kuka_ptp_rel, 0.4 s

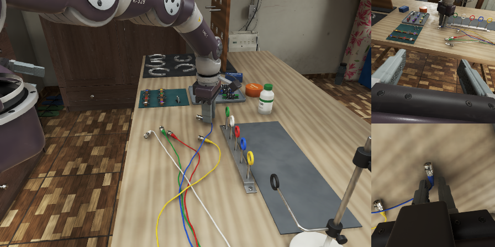R joints -5 91 -4 41 0 46 -96, 633 -142 18, 9 1 -100, 98 19 9, 21. L joints 64 46 41 123 -92 -68 142, 303 211 174, 73 -60 -32, -66 -74 -11, 94. Torso joints 771. Camera 1 -507 423, 70 51 -51, 58 -81 -1

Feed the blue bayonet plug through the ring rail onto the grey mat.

R: PTP_REL {A1 0.08, A2 1.63, A3 -0.74, A4 -2.13, A5 0.02, A6 1.80, A7 -0.38}
L: PTP_REL {A1 -0.16, A2 -0.01, A3 -0.02, A4 -0.01, A5 0.14, A6 -0.05, A7 0.05}
